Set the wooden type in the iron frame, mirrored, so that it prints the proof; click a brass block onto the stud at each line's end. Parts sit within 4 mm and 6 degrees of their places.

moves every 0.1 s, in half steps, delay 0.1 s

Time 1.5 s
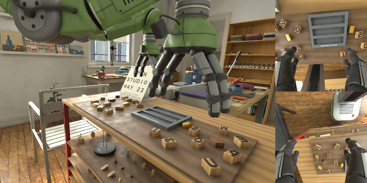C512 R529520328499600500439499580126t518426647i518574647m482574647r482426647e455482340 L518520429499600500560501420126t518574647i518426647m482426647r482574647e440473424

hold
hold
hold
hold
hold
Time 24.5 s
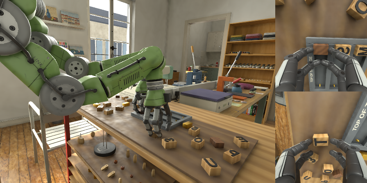C512 R527564382514598490558500581046t518469647i518531647m482531647r482469647e457524346 L514563432499600500573500569034t518524647i518474647m482493641r482507641e439513424

R498500499t500504500i500497500m500497500r500503500 L497500501t500488496i500518494
Rt500510500i500491500m500492500r500508500 L497502501t500496499i500506499m500501500r500499500
Rt500513500i500487500m500488500r500512500 Lt500501500i500499500m500499500r500501500
Rt500502500i500495500m500488500r500512500 Lt500501500i500499500
R497500501t500506497i500492497m500496498r500504498 L497500501t500501500i500498500m500498500r500502500
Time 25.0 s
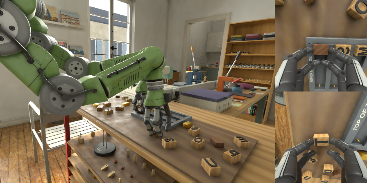C512 R527564382514598490558500581036t518475648i518527648m482522647r482478647e457524346 L514563432499600500573500569037t518525647i518472647m482492642r482508642e439513424

Rt500511495i500484494m500492496r500508496 L497494501t500502500i500498500m500497500r500503500
Rt500517494i500478492m500488494r500512494 L497478501t500506500i500495500m500491502r500509502
R498496499t500516495 L497462503i500495500m500484504r500516504
R498484499t500515495m500494498r500506498 L491466514t500502500i500498500m500484504r500516504
R497470503m500499500r500501500 L485478533499500497500t500499500i500501500m500488503r500512503
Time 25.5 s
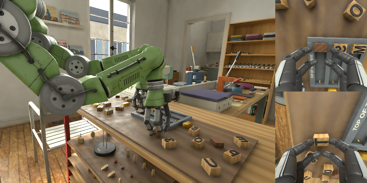C512 R527564382514599490558500581034t518476647i518526647m482508641r482492641e457524346 L514558433500600500573500569048t518531647i518467647m482480645r482520645e439512424

R499458522500502500500 L476488562497500497500i500503500
R500452542500504500500 L470492585495500496500m500497501r500503501
R504464563500508500500 L464496602495500496500m500498500r500502500
R505482579500508500500 L461498610495502496500
R505494586500508500500 L461498610495502496500
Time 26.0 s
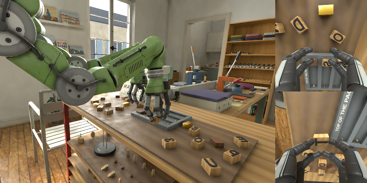C512 R527554392513598489561500579035t518476647i518526647m482508641r482492641e462519351 L507555454503600497573500569044t518530647i518470647m482471647r482529647e434512432

R504498588500508500500e536482552 L459498609495500496500
R505498586503510499500e532478554 L459498609495500496500
R505496586503510499500 L459498609495500496500
R505498586501508498500 L459498609495500496500
R505498586503508499500 L461498608496500494500
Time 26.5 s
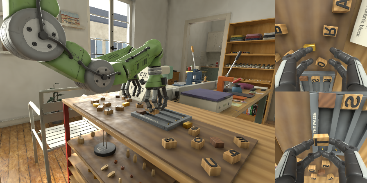C512 R529554416512598487568501573035t518476647i518526647m482508641r482492641e472514366 L496555484508599491573500568044t518530647i518470647m482471646r482529646e429511445

R504502581503508499500 L464502602495500496500
R504504572503506499500 L466506592497500497500
R504508554503504499500 L474512567499500497500
R502508534503504499500 L482516540499500497500
R500504513 L491508516
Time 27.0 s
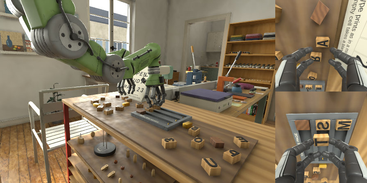C512 R530555436512598487572501569035t518476647i518526647m482508641r482492641e478510381 L488558508511598487573501568044t518530647i518470647m482471646r482529646e428507459

L497500501
hold
hold
hold
hold
L501498498
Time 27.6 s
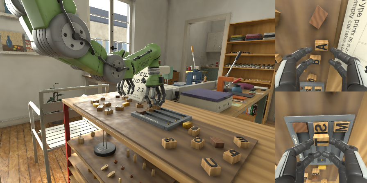C512 R530556437512598487573500569035t518476647i518526647m482508641r482492641e479510383 L487559509512598487573500568044t518530647i518470647m482471646r482529646e427507460

R500498496
L500498496
hold
hold
hold
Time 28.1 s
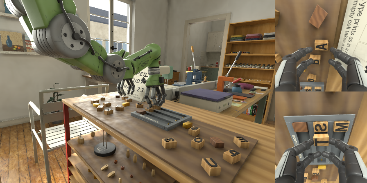C512 R530556437512598488573500569035t518476647i518526647m482508641r482492641e479510382 L487559509512598487573500568044t518530647i518470647m482471646r482529646e428507460

R499502497 L499504497t500501500i500499500m500498500r500502500
R499506497 L499510497500498500500
R499512497 L499514497
R499514497 L499514497
R499514497 L499512497
R499512497 L499506497
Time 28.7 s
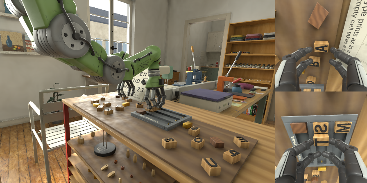C512 R530559436512598487573500569035t518476647i518526647m482508641r482492641e479511382 L487562509512598487573500569046t518531647i518469647m482469646r482531646e427508460

R498512499 L499504497
R498512499 L499506497
R495506502
R492500503
R495498502
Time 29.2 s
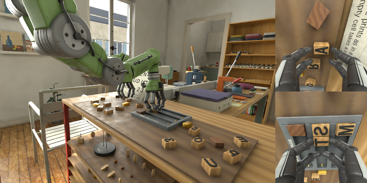C512 R530562437512598487573500568034t518476647i518526647m482508641r482492641e478512382 L487564508512598487573500569046t518531647i518469647m482469646r482531646e427508460

hold
hold
R496500498t500511497i500483495 L498500499t500496500i500503500m500503500r500497500
Rt500504499i500494499 Lt500490500i500509500m500508500r500492500
R498500499t500499500i500501500 Lt500487500i500512500m500512500r500488500
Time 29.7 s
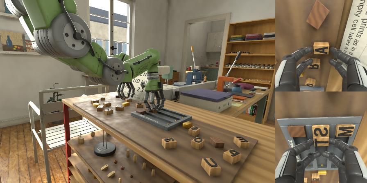C512 R530562437512598488573500568035t518475647i518526647m482508641r482492641e478512382 L487564508512598487573500569042t518528647i518471647m482470646r482530646e427508460

Rt500499500i500501500m500502500r500498500 Lt500498499i500505500m500512500r500488500
Rt500499500i500502500m500503500r500497500 Lt500495498i500507498m500502499r500498499
R499494497t500498500i500502500m500503501r500497501 Lt500490496i500515495m500506497r500494497
R499478497t500495500i500505500m500509502r500491502 Lt500484494i500521492m500512494r500488494
R500462496m500514504r500486504 L499496497t500484494i500522492m500513495r500487495
